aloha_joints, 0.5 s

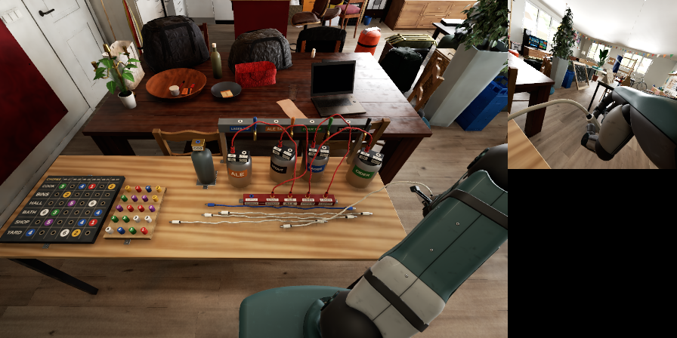R joints 53 47 109 -35 28, 470 -494 237, 47 -16 -87, 23 -93 30, 2, tips 17 34 105, 18 59 108, 6 44 63. Torso joints 801. Base. Camera 17 171 949, 65 -1 -76, -1 -100 0
[0.923, 0.827, 1.898, -0.618, 0.485, 0.03, 0.017, 0.034, 0.105, 0.018, 0.059, 0.108, 0.006, 0.044, 0.063, 0.801, 0.000, 0.000, 0.000]

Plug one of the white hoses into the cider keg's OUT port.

[0.749, 0.825, 1.872, -0.668, 0.895, 0.00, 0.019, 0.044, 0.101, 0.020, 0.048, 0.102, 0.006, 0.044, 0.063, 0.801, 0.000, 0.000, 0.000]
